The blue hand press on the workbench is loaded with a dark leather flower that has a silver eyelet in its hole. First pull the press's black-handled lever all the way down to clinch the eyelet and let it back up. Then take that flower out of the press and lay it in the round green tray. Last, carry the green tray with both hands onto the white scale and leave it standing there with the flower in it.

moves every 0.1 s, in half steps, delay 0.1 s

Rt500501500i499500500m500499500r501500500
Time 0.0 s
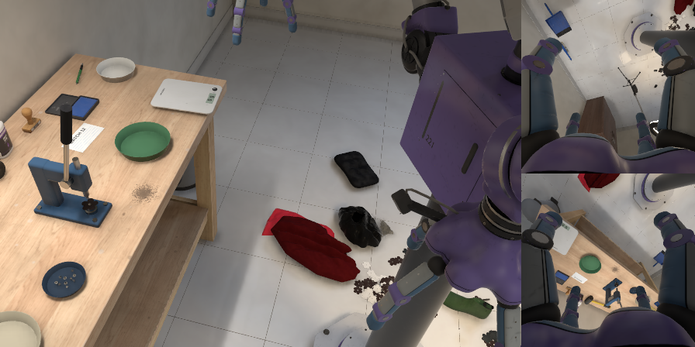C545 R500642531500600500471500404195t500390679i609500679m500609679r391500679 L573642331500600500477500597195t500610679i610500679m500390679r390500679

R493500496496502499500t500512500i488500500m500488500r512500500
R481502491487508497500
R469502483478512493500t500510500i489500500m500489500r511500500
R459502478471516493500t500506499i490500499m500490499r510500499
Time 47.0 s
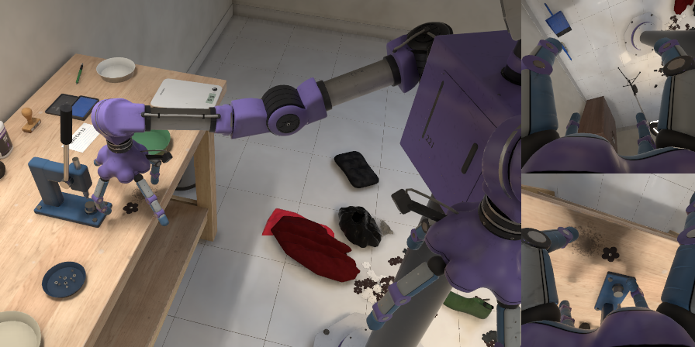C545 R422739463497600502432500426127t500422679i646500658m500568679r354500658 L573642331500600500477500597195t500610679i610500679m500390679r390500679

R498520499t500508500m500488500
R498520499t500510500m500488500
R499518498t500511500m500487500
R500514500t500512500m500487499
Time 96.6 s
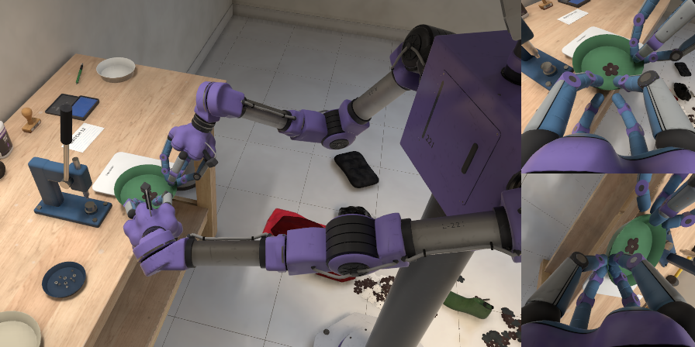C545 R450739480457587476412465531004t500488678i512500679m501512679r489499678 L439737447474548584556437554034t500527678i527501679m500474678r474499678

Ri483495490m496483490r515503491 L514460443505508503500t500501501
L513450430507506504500
R499500502 L513448416507500511500m500499500
R494500508 L509448409505494517500
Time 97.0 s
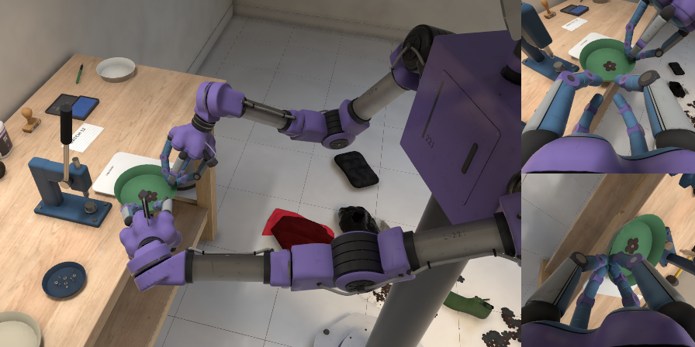C545 R450739480457587476412465531004t500488678i512500679m501512679r489500678 L442726432475544586561438549037t500529679i529500679m500472679r472500679

R490500515 L507450401504490522500
R485500523500498500500 L502450396505486526500
R481500530500496500500 L502454390503482528500
R477500539500490500500t501511493i483494489r515504490 L503456387503478528500
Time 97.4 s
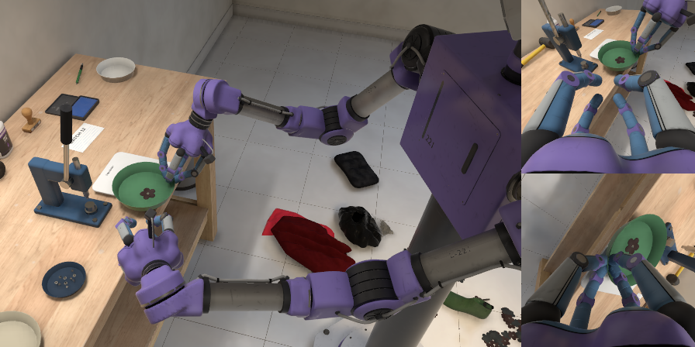C545 R447739485457587475411465530004t500488678i512500679m500512679r489499678 L442716410459537583565448555038t500529679i529500679m500471678r472500679

R472500544501484502500 L505460387501478527500
R470500549501480502500 L507464393500480523500
R468500550500480500500 L505466401499482521500
R467500548500480500500 L505472416501484518500
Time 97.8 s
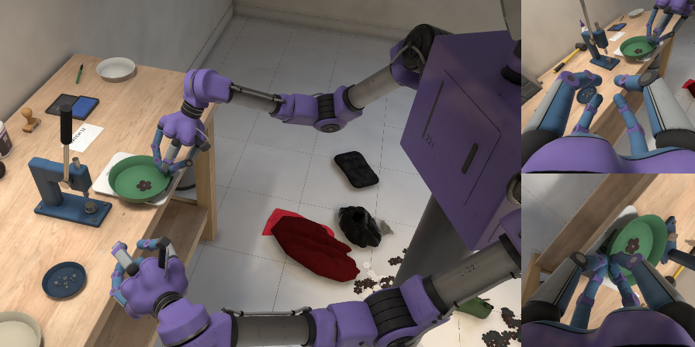C545 R441739495461587469408465518004t500488678i512500678m500512678r489500678 L443708387442529576564460565038t500529679i529500679m500471678r472500679

R471500541501482502500 L504476431500486516500
R476500533501486502500 L503484450499490513500
R480500528501490502500 L502488467498492509500
R485500523500494500500 L502494483
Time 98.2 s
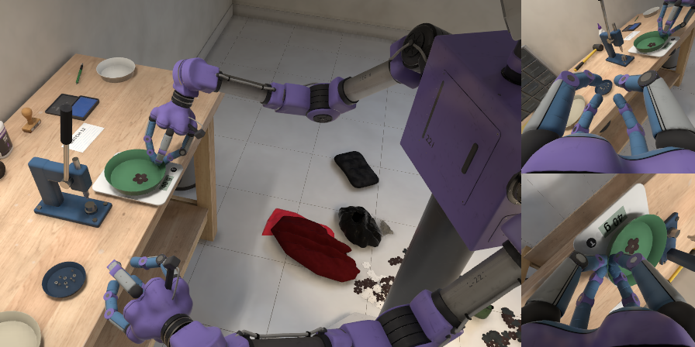C545 R435739502464587465407464507004t500488678i512500678m500512678r489500678 L444704376433524571563466570038t500529679i529500679m500471678r472500679

R491500515 L501498496501498502500
hold
R498500501501500502500
R500500500t501511494i483493490
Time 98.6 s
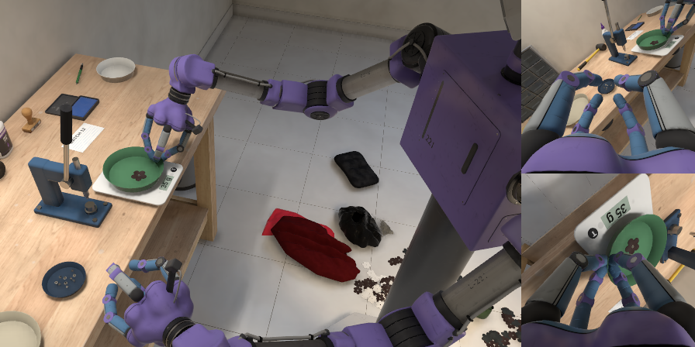C545 R434739504465587464407464506004t500488678i512500678m500512678r489500678 L444703375433523570562467571038t500529679i529500679m500471678r472500679

L500500500
Rt501510495i486496492m497486492r513504493
Rt500504498i494497497m499494497r506502497
R500498500t500499500i501500500m500501500r499500500
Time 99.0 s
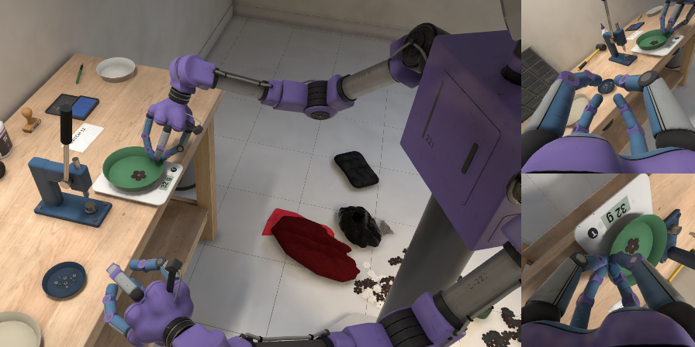C545 R434739504464586465407464506005t500488678i512500679m500512679r488500678 L444703375433523570562467571038t500529679i529500679m500471678r472500679

R502496499t500497500i503500500m500503500r497500500
R502492501t500495499i504500499m500504499r495500499
R503486505t500484500i515499499m499515499r485501499
R506480507t500484500i517499499m499516500r483501500
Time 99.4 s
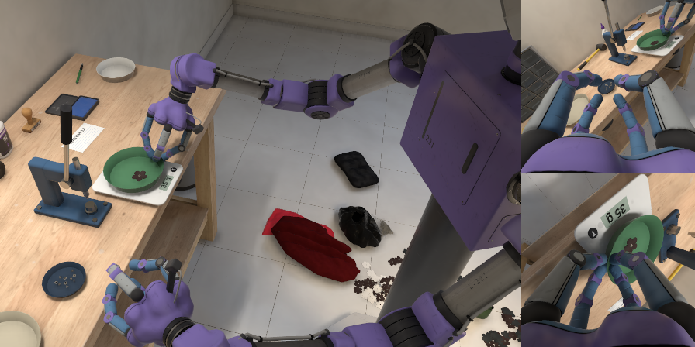C545 R435737504464586465407464506017t500481678i517501678m501518678r483499677 L444703375433523570562467571038t500529679i529500679m500471678r472500679

R508472506499500498500t500490501i513499501m499512501r488501502
R508464506499502498500i505500501m500505501r495500502
R500464500498514494500
R494472493499528490500t500501500i499500500
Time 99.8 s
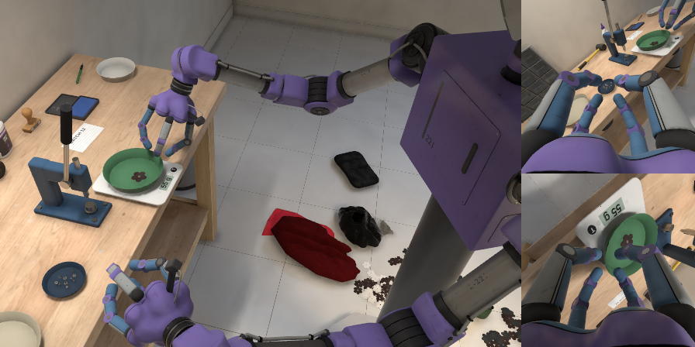C545 R436731506464587466407466510039t500471679i529500679m500529679r471500679 L444703375433523570562467571038t500529679i529500679m500471678r472500679

R488478485498540486500
R486482479498546484500
R486486479497548482500
R487488481497550482500
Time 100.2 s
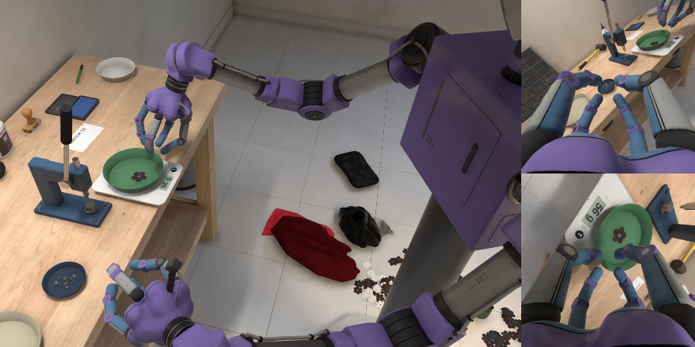C545 R433727502465590475411477540038t500471679i529500679m500529679r471500679 L444703375433523570562467571038t500529679i529500679m500471678r472500679

R487490481499550482500
R487492481500550484500
R487492481500550484500
R487492483497550482500
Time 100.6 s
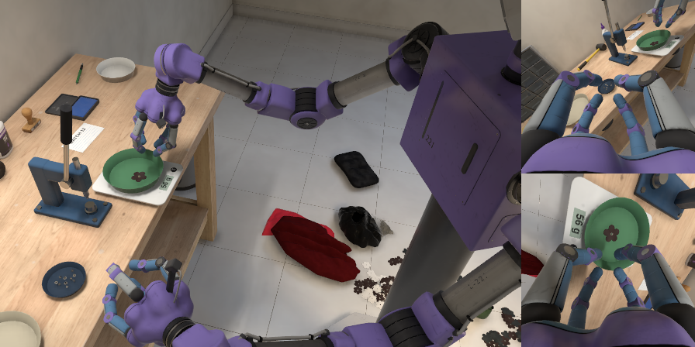C545 R431725499470594486430488570038t500471679i529500679m500529679r471500679 L444703375433523570562467571038t500529679i529500679m500471678r472500679

R485492483497550482500
R485494483500550484500
R485494483500550484500
R485494481498550484500
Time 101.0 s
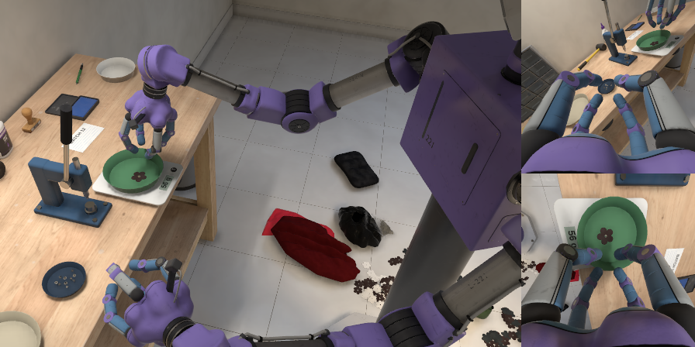C545 R428724496479598494459497591038t500471679i529500679m500529679r471500679 L444703375433523570562467571038t500529679i529500679m500471678r472500679

R485494481498548484500
R485494481500548484500
R485494481500546484500
R485496481498544486500
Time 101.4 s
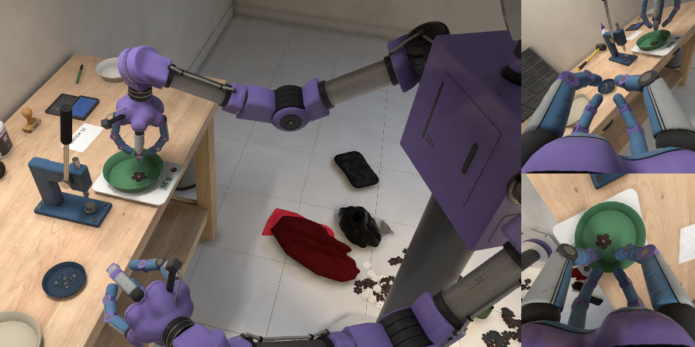C545 R425723492490599498493501600038t500471679i529500679m500529679r471500679 L444703375433523570562467571038t500529679i529500679m500471678r472500679

R485498483499538488500
R486500485499530490500
R488502485498524492500
R489504490499518496500
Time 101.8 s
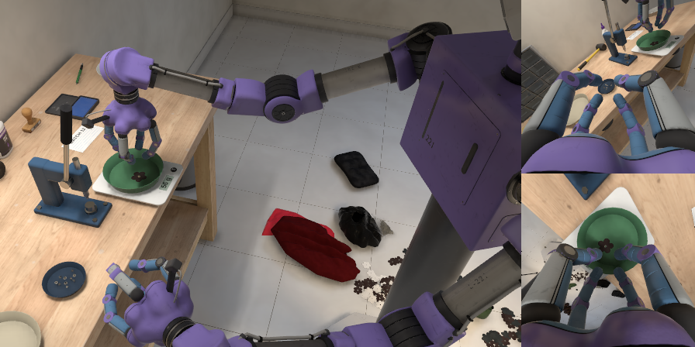C545 R422723488498600498518502598038t500471679i529500679m500529679r471500679 L444703375433523570562467571038t500529679i529500679m500471678r472500679

R495502495499510498500
R497500497500504500500
hold
hold
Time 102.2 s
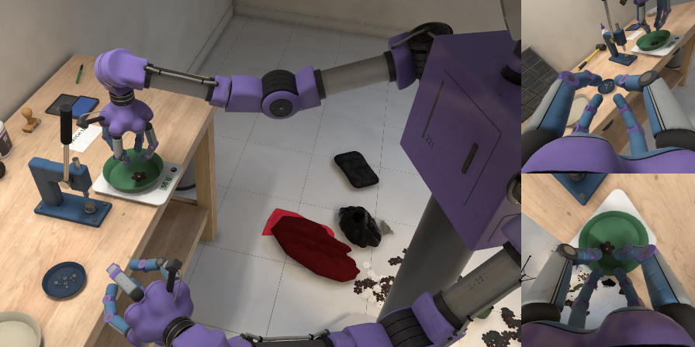C545 R421723488499600498523502597038t500471679i529500679m500529679r471500679 L444703375433523570562467571038t500529679i529500679m500471678r472500679

hold
Rt500490500i510500500m500509500r490500500
Rt500478500i522500500m500521500r479500500
Rt500471500i532500500m500532500r468500500
Rt500466500i537500500m500538500r462500500
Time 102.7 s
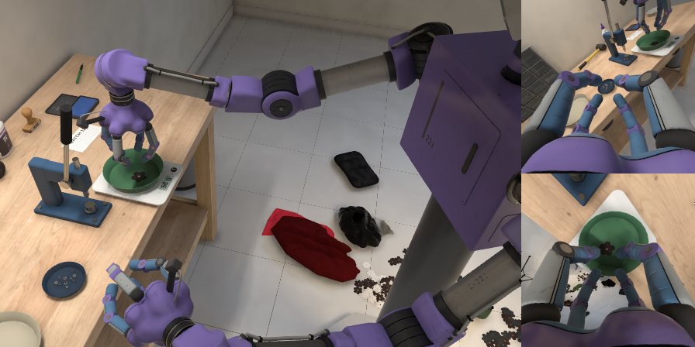C545 R421723488499600498522502597065t500457679i541500679m500541679r459500679 L444703375433523570562467571038t500529679i529500679m500471678r472500679

Rt500463500i539500500m500539500r460500500
Rt500462500i540500500m500540500r460500500
Rt500461499i540500499m500539499r461500499
Rt500467495i539500492m500539492r462500492
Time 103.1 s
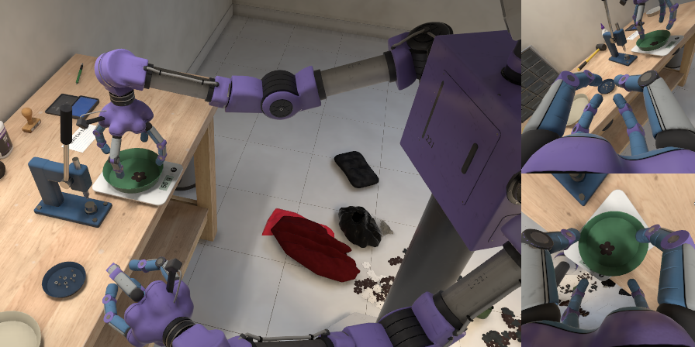C545 R421723488499600498522502597159t500410680i589500680m500589680r411500680 L444703375433523570562467571038t500529679i529500679m500471678r472500679

Rt500463482i539500483m500539483r462500483
Rt500474482i530500483m500531483r469500483
hold
Rt500490493
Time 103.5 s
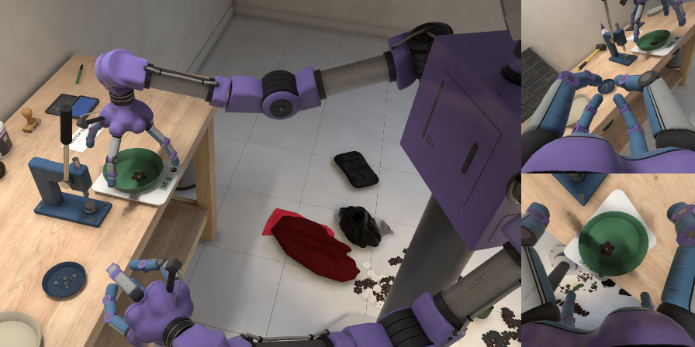C545 R421723488499600498522502597195t500375667i633500665m500633665r367500665 L444703375433523570562467571038t500529679i529500679m500471678r472500679

hold
Rt500497496
hold
R501506502t500506505i495500502m500494503r506500502
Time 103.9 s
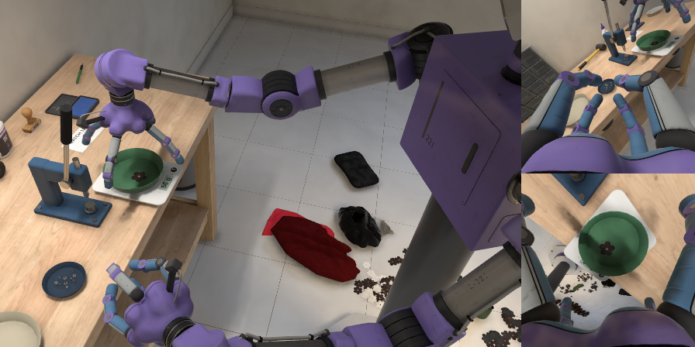C545 R421723488499600498522502597195t500363659i636500663m500638662r362500662 L444703375433523570562467571038t500529679i529500679m500471678r472500679

R501518502t500505505
R503532503m500494502r505500502
R503542505502502499500i495500503m500496503r503500503
R503550505t500501501i501500500m500499500r501500500
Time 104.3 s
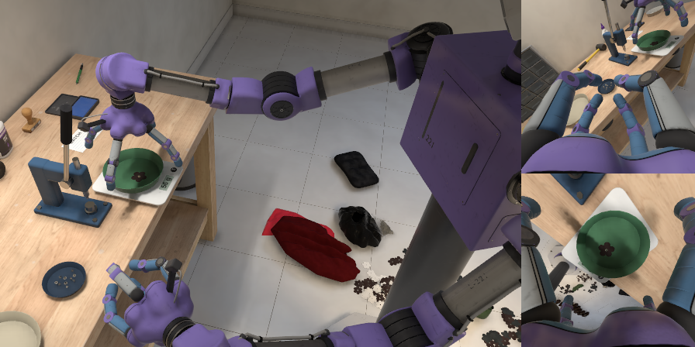C545 R422728488499600499523501597195t500368664i630500665m500631665r369500665 L444703375433523570562467571038t500529679i529500679m500471678r472500679

R502560506501502498500i501500500r501500500
R501562504i502500499r500500499
R501552502
R502544501m500501500
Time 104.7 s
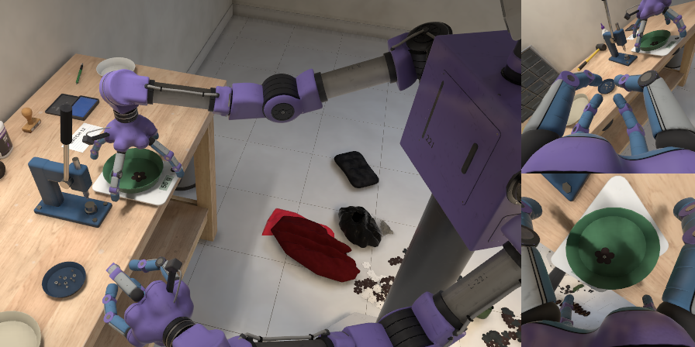C545 R422739489501600500524500597195t500369664i631500666m500630665r370500665 L444703375433523570562467571038t500529679i529500679m500471678r472500679

R501534502
R500524500
R500512500
hold
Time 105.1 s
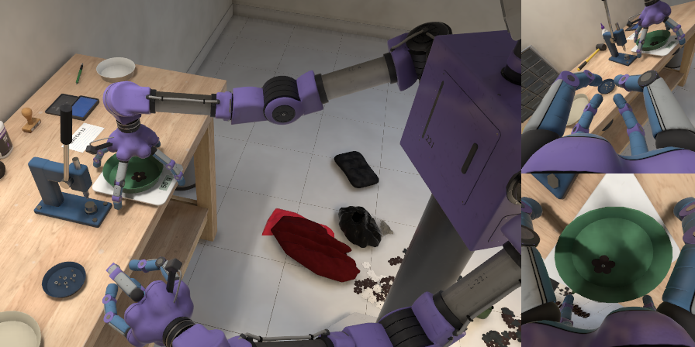C545 R423747490501600500524500597195t500369664i631500665m500631665r370500665 L444703375433523570562467571038t500529679i529500679m500471678r472500679

hold
Rt500504503i497500501m500497501r504500502
Rt500512509i489500508m500488508r512500509
Rt500512509i489500508r512500509
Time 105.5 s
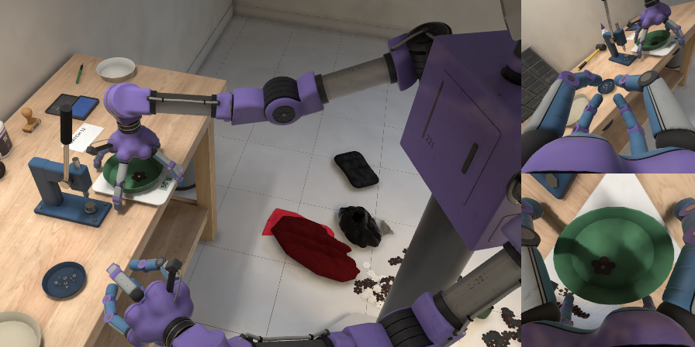C545 R423747490500600500524500597195t500374668i628500667m500628667r373500667 L444703375433523570562467571038t500529679i529500679m500471678r472500679

Rt500511508i488500509m500488509r511500508
Rt500502500i493500503m500494503r506500502
Rt500507502i484500505m500484505r516500505
Rt500514504i473500508m500474507r527500508
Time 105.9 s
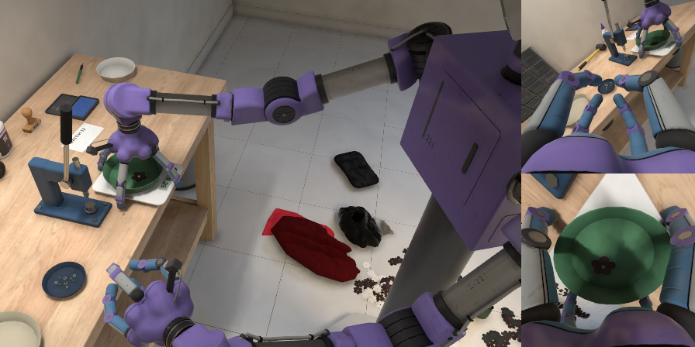C545 R423747490500600500524500597195t500383674i618500674m500615675r381500673 L444703375433523570562467571038t500529679i529500679m500471678r472500679

Rt500517505i468500508m500472507r532500509
Ri470500509r530500509
Rt500488497i499500501m500516496r502501502
Rt500484497i499500502m500523495r502501503
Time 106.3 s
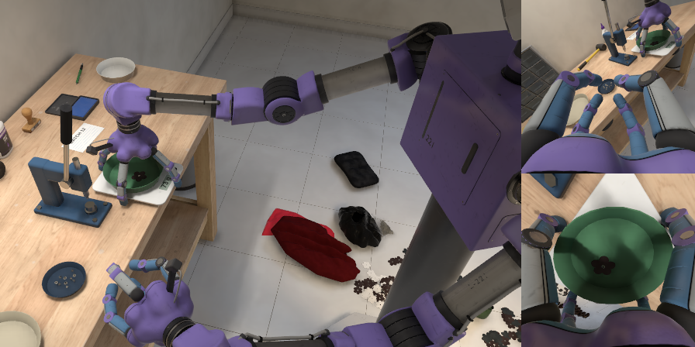C545 R423747490501600501524499597181t500396678i617500674m500597680r382500673 L444703375433523570562467571038t500529679i529500679m500471678r472500679

Rt500485496m500526492r503500503
Rt500496499m500508497r505500503
Rt500501500i496500503m500499500r506500503
Ri495500502m500496501r507500503
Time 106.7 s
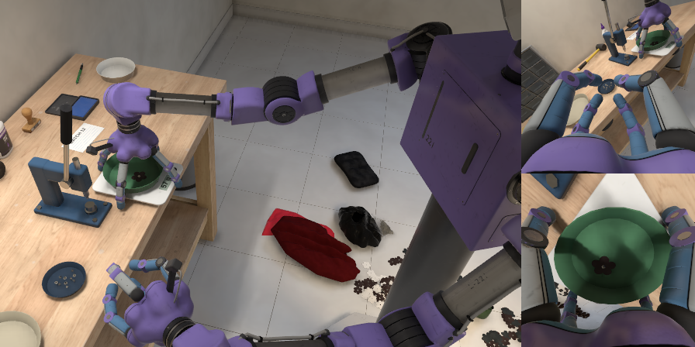C545 R423747490500600500524500597195t500383675i619500674m500619674r380500674 L444703375433523570562467571038t500529679i529500679m500471678r472500679

R501502502i495499502m500497501r508500503
R503502510i494499502
R503502520r509500504
R506502531i493501503
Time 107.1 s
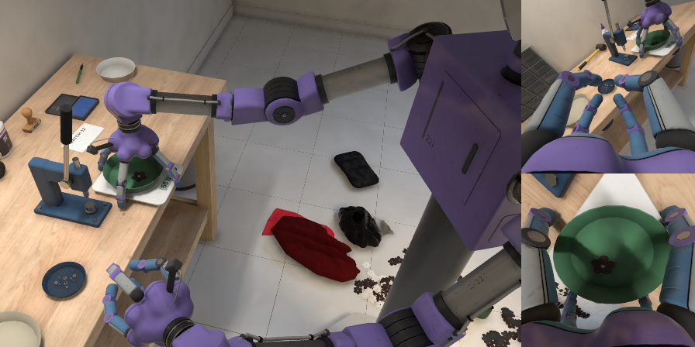C545 R423747491500600499524501597195t500384675i618498674m500616675r381499674 L444703375433523570562467571038t500529679i529500679m500471678r472500679

R507500544r509502504
R510500553i492502503r510502504
R512502563r511502504 L500500500
R516502575i491503504r511503504
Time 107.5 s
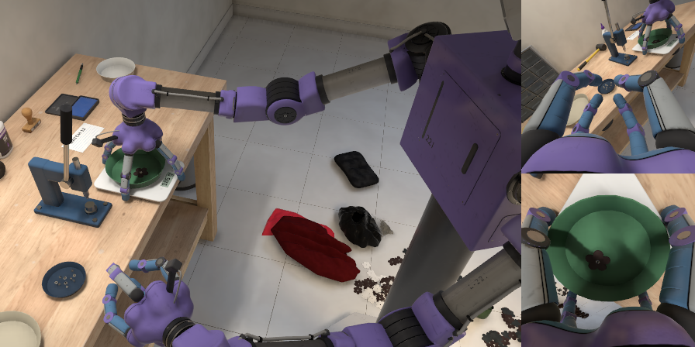C545 R425746500500600499524501597195t500383675i618498674m500616675r382498674 L444703375433523570562467571038t500529679i529500679m500471678r472500679

R517502580t500502501r511503504
R518502584502498499500t500503501i490503504r512504504
R518502584r512503504
R518502584t500504502i488503505r512503505
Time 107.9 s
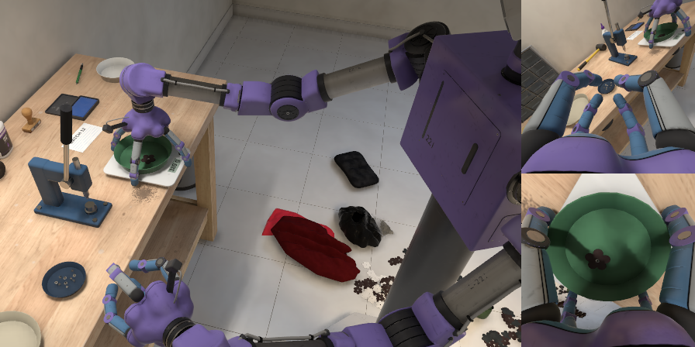C545 R428746516500600500523500597195t500383675i619499674m500616675r383500674 L444703375433523570562467571038t500529679i529500679m500471678r472500679

R518502582t500502501i490502504r508502503
R518500584502498499500t500505502i488501505m500494503r508501504
R520502584t500508503i484500506m500488505r513500505
R520502584502498499500t500510504i482500507m500486505r516500506
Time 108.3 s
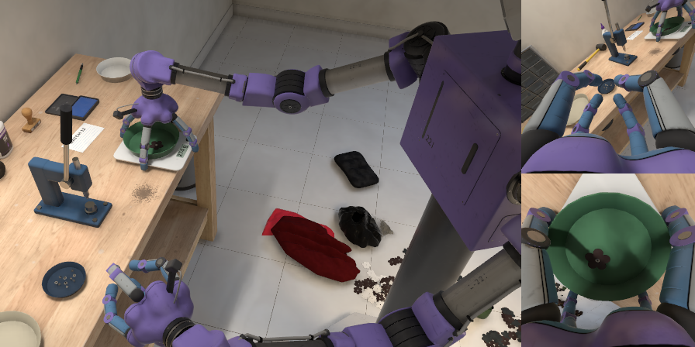C545 R432746532500600500522500598195t500384675i618500674m500611678r382499674 L444703375433523570562467571038t500529679i529500679m500471678r472500679

R518502582502498499500t500508503i485500506m500491503r513501505
R518502584502498499500t500505502i489500505m500500499r510501504
R518502582500498500500t500503501i491499503m500508497r508500503
R518502584500498500500t500502500i493499502m500510496r506500502
